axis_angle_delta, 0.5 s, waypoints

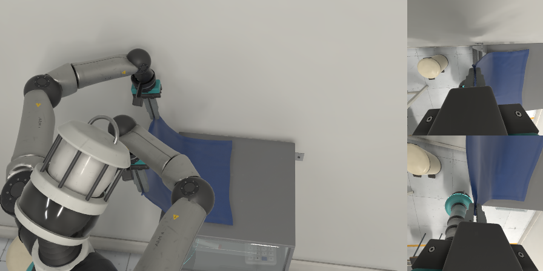R 295 203 1010, 9 -9 -99, 75 -65 13, 5. L 474 413 1011, 14 -1 -99, 74 -66 12, 4. Camera -63 -511 2070, 42 53 -74, 79 -61 1

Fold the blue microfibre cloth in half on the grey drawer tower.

right position: 0.0 0.0 0.0; rotation: 0.08 0.93 0.37 0.1; gripper: 0.8
left position: -0.1 0.1 0.1; rotation: 0.29 0.91 0.29 0.2; gripper: 0.0
